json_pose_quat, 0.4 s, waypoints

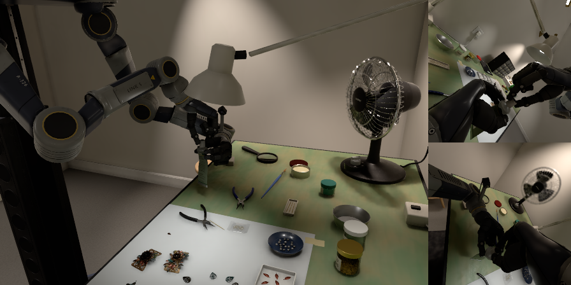R 418 174 194, 0 -4 -100, 64 76 -3, 5, tips 17 32 124, 16 60 125, 7 44 74, -10 42 67, -21 40 60. L 419 175 153, -37 -93 5, -93 37 0, 26, tips 14 -25 124, 23 -65 125, 6 -66 126, -10 -43 56, -22 -42 51. Camera 811 -621 518, -38 85 -35, 92 40 -4
{"right": {"position": [0.418, 0.174, 0.194], "rotation": [0.005, 0.343, 0.939, -0.019], "gripper": 0.005, "thumb": [0.017, 0.032, 0.124], "index": [0.016, 0.060, 0.125], "middle": [0.007, 0.044, 0.074], "ring": [-0.010, 0.042, 0.067], "little": [-0.021, 0.040, 0.060]}, "left": {"position": [0.419, 0.175, 0.153], "rotation": [0.600, 0.388, -0.571, 0.404], "gripper": 0.026, "thumb": [0.014, -0.025, 0.124], "index": [0.023, -0.065, 0.125], "middle": [0.006, -0.066, 0.126], "ring": [-0.010, -0.043, 0.056], "little": [-0.022, -0.042, 0.051]}}

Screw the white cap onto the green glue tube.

{"right": {"position": [0.417, 0.174, 0.194], "rotation": [0.004, 0.342, 0.940, -0.019], "gripper": 0.009, "thumb": [0.005, 0.030, 0.124], "index": [0.025, 0.061, 0.125], "middle": [0.007, 0.044, 0.075], "ring": [-0.010, 0.042, 0.066]}, "left": {"gripper": 0.011, "thumb": [0.016, -0.042, 0.120], "index": [0.022, -0.058, 0.123], "middle": [0.006, -0.057, 0.123], "ring": [-0.011, -0.043, 0.056], "little": [-0.021, -0.041, 0.052]}}
